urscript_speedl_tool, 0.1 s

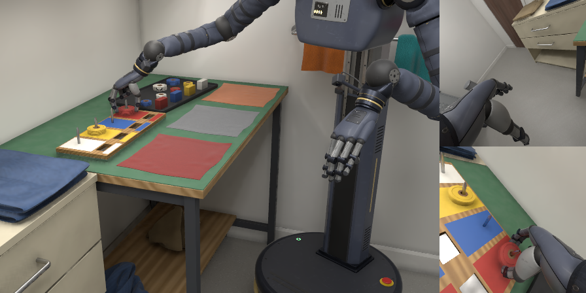R -322 554 1699, 1 100 0, -100 1 -2, 50, tips 16 14 124, 24 79 125, 6 79 125, -10 43 56, -22 42 51. L 280 483 1062, 0 100 0, 71 0 70, 96, tips 15 12 123, 21 -106 124, 4 -106 125, -13 -107 122, -28 -104 102. Base. Camera 596, 0 38 93, 100 0 0

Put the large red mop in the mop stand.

speedl(in_tool([-0.003, 0.000, 0.003, 0.00, 0.00, 0.00]), a=5) # right
rq_move(162) # right
set_thumb([0.000, 0.000, 0.000]) # right
set_index([0.000, 0.000, 0.000]) # right
set_middle([-0.008, 0.008, 0.010]) # right
set_ring([0.000, 0.000, 0.000]) # right
set_little([0.000, 0.000, 0.000]) # right
speedl(in_tool([0.000, 0.000, 0.000, 0.00, 0.00, 0.00]), a=5) # left
rq_move(0) # left
set_thumb([0.000, 0.000, 0.000]) # left
set_index([0.000, 0.000, 0.000]) # left
set_middle([0.000, 0.000, 0.000]) # left
set_ring([0.000, 0.000, 0.000]) # left
set_little([0.000, 0.000, 0.000]) # left
set_base([0.000, 0.000, 0.00])
